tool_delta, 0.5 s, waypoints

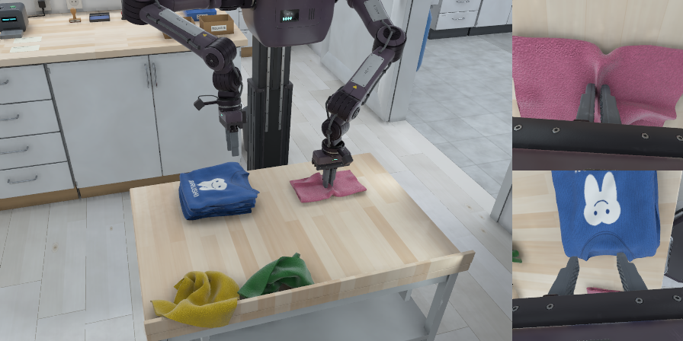R -57 741 1193, 8 97 -25, -27 26 93, 50. L 246 895 1240, -1 100 0, -96 -1 -28, 7. Base. Camera 1713, 1 56 83, 100 -2 0

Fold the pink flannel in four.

R500500500 L499496504501499500501 B500500500
